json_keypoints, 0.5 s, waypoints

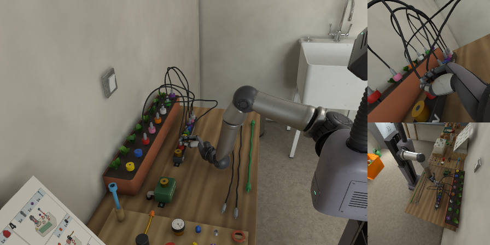R 595 -297 67, 100 8 -6, 8 -100 5, 6, tips 15 32 104, 22 50 107, 5 51 107, -8 36 47. Base. Camera 327 625 808, 22 -80 -56, -97 -23 -5
{"arm": {"points": [475.4, -305.9, 74.5, 593.8, -283.9, 66.5, 595.9, -309.4, 67.8], "thumb": [15.5, 32.3, 104.5], "index": [22.0, 50.0, 107.0], "middle": [5.1, 51.0, 106.8], "ring": [-8.4, 35.6, 46.7]}, "base": [0.0, 0.0, 0.000]}

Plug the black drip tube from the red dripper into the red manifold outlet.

{"arm": {"points": [475.7, -306.6, 74.9, 594.0, -286.7, 64.0, 595.7, -306.7, 64.8], "thumb": [15.4, 53.6, 94.9], "index": [17.5, 34.9, 101.4], "middle": [4.4, 37.3, 100.7], "ring": [-8.4, 35.7, 46.6]}}
